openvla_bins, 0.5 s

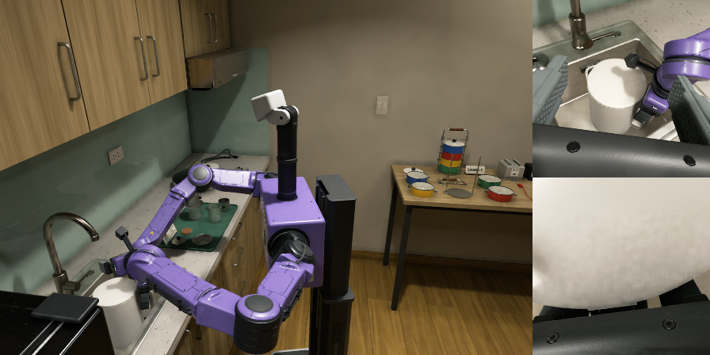R -446 447 1305, -11 93 34, -39 -35 85, 55. L -425 239 1048, -63 12 77, 74 -22 64, 94. Base. Camera 1705, -2 -92 -39

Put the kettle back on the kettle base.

127 120 125 128 128 128 65 131 128 126 126 124 122 255 128 128 128
